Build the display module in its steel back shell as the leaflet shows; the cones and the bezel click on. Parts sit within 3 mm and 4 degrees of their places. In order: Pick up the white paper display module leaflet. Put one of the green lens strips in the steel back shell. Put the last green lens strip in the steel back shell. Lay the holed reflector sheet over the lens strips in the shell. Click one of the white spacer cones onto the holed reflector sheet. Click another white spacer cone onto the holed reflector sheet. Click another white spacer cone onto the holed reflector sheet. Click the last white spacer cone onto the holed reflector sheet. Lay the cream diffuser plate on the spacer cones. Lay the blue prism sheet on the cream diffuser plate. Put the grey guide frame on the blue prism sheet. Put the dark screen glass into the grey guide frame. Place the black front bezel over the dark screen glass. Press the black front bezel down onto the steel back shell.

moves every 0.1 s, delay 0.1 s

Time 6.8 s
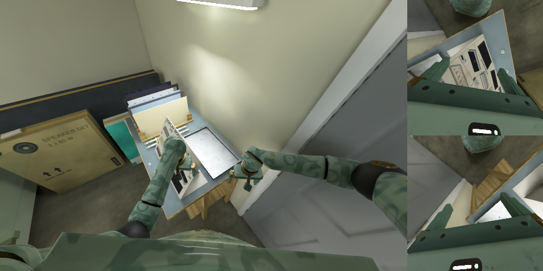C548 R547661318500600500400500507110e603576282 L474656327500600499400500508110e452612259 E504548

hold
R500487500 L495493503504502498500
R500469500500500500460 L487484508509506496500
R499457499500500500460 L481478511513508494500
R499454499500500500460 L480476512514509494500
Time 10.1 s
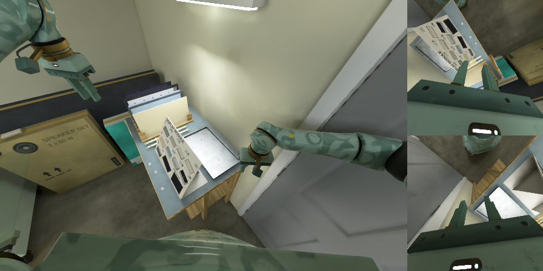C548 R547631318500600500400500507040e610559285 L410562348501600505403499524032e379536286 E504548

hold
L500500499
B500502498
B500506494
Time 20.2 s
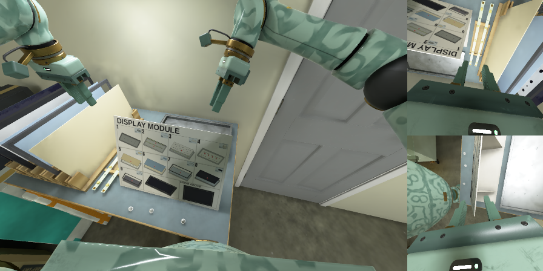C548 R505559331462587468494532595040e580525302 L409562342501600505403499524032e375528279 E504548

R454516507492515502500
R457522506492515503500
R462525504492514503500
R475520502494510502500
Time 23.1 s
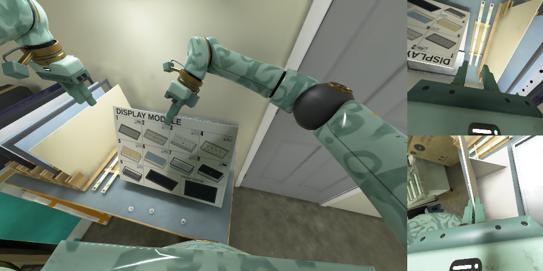C548 R473571330448580470525548584003e559540305 L409562342501600505403499524032e375528279 E504548

R543475488502509500500 L501503500
R547483487502510500500 L501521501
R548487487502509500500 L501541503499500500500
R549491488502509499500 L500551504
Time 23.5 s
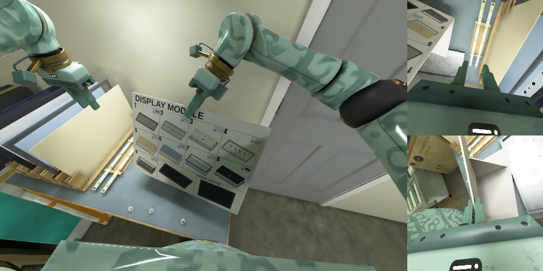C548 R492562325444581481537545582003e581537302 L410569343500600505403499524032e374530279 E504548

R550492488502510498500 L500552503499500500500
R550494488502510498500 L500551502499500500500
R551495488502510498500 L501550502499500500500
R551496488503511498500 L501551502499500500500
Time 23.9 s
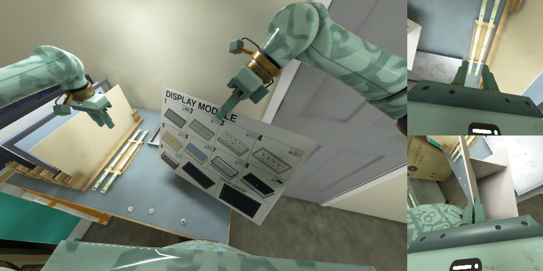C548 R514559320445583493550540577003e602536293 L410592344500600502403500524032e374539279 E504548

R551496488503511498500 L500551502499500500500
R551497488503510497500 L500549501499501500500
R551498488502510497500 L501544501
R551498488502511497500 L501531501500500500500
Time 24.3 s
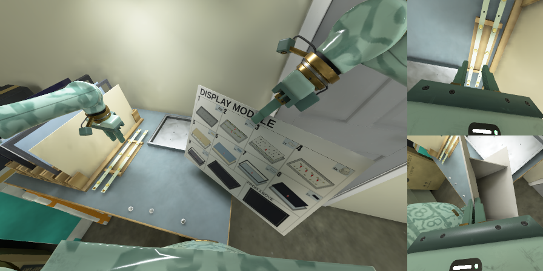C548 R536558315448585507564533569003e620536277 L410614345500600500403500525032e376547281 E504548

R551498488503511497500 L500516500
R551498488503511497500 L500506499
R552499488502511497500
R552501488502511497500
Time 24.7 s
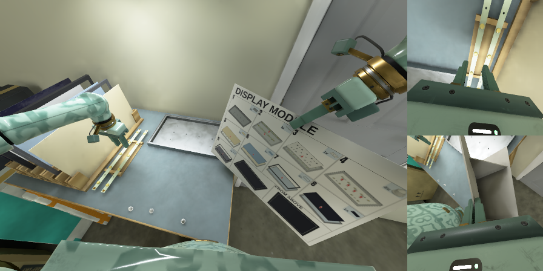C548 R558557309455587519576527559003e632535257 L410621345500600500403500525032e378551282 E504548

R552501488503511496500
R552501488502511496500
R552501487502511496500
R553502488502512496500
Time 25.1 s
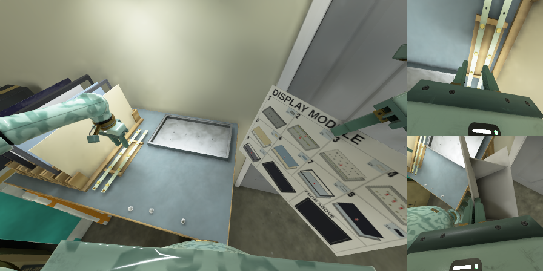C548 R580558304464589529586520546003e638535235 L410621345500600500403500525032e378551282 E504548

R553501488502512496500
R553500488501511496500
R553500488501511496500
R553500487501512496500e494499469
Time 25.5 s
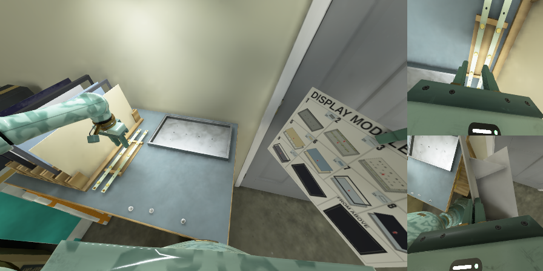C548 R603559299475590536594514531003e637534216 L410621345500600500403500525032e377551282 E504548

R549499487501511496500e494500474
R531499492501507497500e496500485
R511499498e499501495
hold
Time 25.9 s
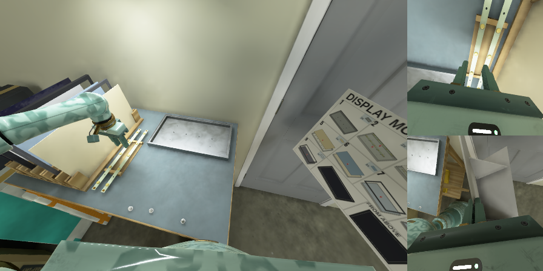C548 R620559295484590540598509519003e635533205 L410620345500600500403500525032e377551282 E504548

hold
R500499499 E502500
E518503
E544508
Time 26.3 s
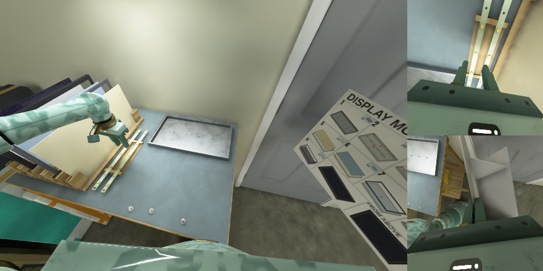C548 R620559294484590540598509518003e635534204 L411620346500600500403500525032e378551283 E504548

E566512
E569512
E550509
hold
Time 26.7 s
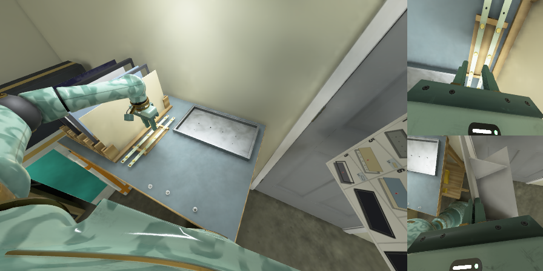C550 R632558262495590543599509493003e624533172 L442620365500600500413500549032e395550312 E519550

hold
hold
hold
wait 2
L498515498500499500500
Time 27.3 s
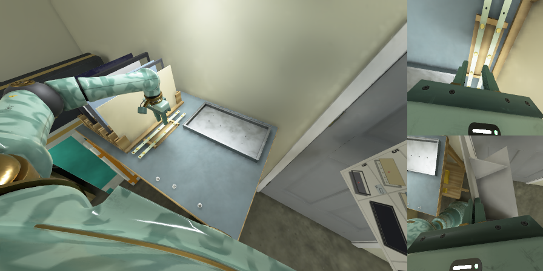C551 R634558254497590543599509487003e620533164 L451619368500600500416500554032e400550318 E522551

L497530497500498500500
L497536498
L498534499
L499526499
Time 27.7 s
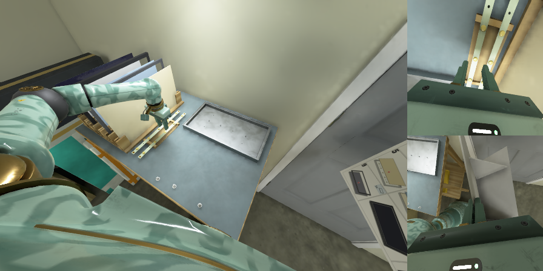C551 R634558254497590543599509487003e620533164 L450630368500600500415500553032e401554318 E522551

L500517499
L500508499
hold
L499500500
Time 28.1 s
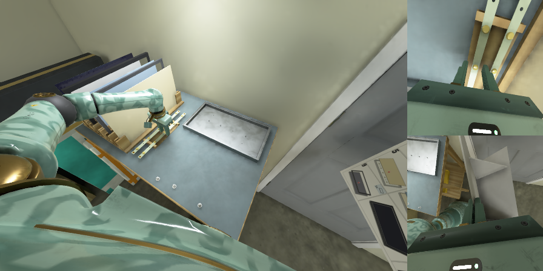C551 R634558254497590543599509487003e620533164 L450638367500600500415500553032e403558318 E522551

L499500500500500500477
hold
hold
hold
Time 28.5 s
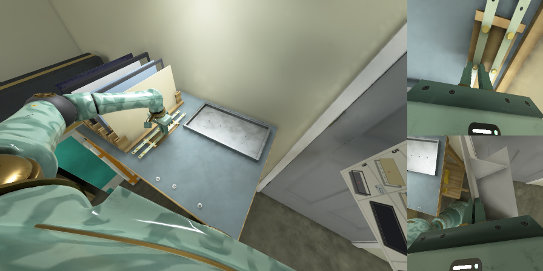C551 R634558254497590543599509487003e620533164 L449639367500600500415500553015e403558318 E522551

L500498500
L500493500
L500487500
L500479500
L500473499
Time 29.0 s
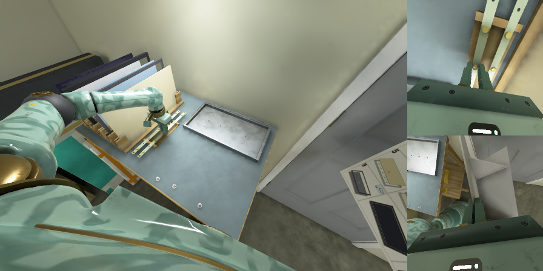C551 R634558254497590543599509487003e620533164 L450636368500600500415500553015e402557318 E522551

L500481499
hold
hold
hold
